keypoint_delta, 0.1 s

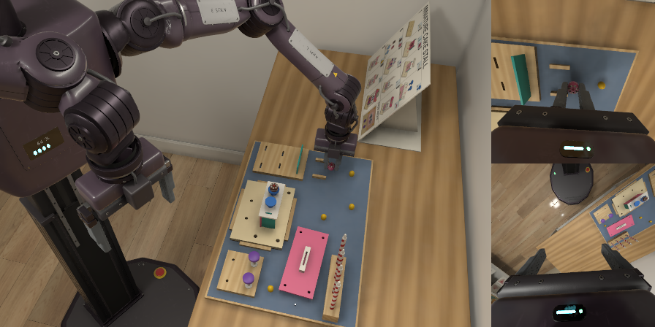R -175 594 402, 0 100 0, 70 0 72, 110. L 228 1068 899, 0 100 0, 97 0 -24, 20. Base. Camera 1114, -2 76 65, 100 2 0

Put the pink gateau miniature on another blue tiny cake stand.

R500500500 L490475490480501505519500495 B500500500
